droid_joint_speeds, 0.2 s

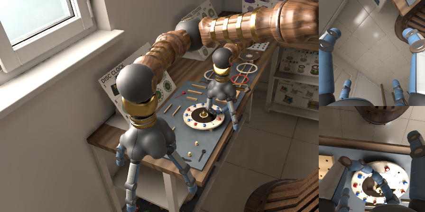R joints 45 52 -111 118 47 -92 30, 461 -52 48, 0 0 -100, 64 77 0, 7, tips 0 -13 163, 120 0 176, 0 13 163, -119 0 176. L joints -18 74 88 124 -77 -101 -14, 446 550 291, 0 0 -100, 0 -100 0, 195, tips 0 110 179, 110 0 179, 0 -110 179, -110 0 179. Torso joints 434. Camera 141 940 867, 45 -67 -59, -87 -48 -11

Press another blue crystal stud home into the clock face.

[0.01, -0.02, -0.04, -0.06, -0.04, 0.05, -0.03, 1.00, 0.000, 0.000, 0.000, 0.000, 0.000, 0.000, 0.000, 0.000, 0.000, 0.000, 0.000, 0.000, 0.00, 0.00, 0.00, 0.00, 0.00, 0.00, 0.00, 0.00, 0.000, 0.000, 0.000, 0.000, 0.000, 0.000, 0.000, 0.000, 0.000, 0.000, 0.000, 0.000, 0.000]
